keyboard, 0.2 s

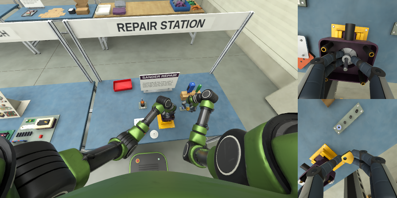R 316 770 387, 2 100 -1, 87 -3 -49, 21, tips 0 -21 145, 12 18 147, -12 18 146. L 156 831 360, -5 100 0, 99 5 11, 16, tips 0 17 145, 12 -16 146, -12 -17 146. Base. Head -4 58. Camera 944, 0 85 53, 100 0 0

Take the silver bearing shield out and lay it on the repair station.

R> x15 L> x2 thumb 0 2 0
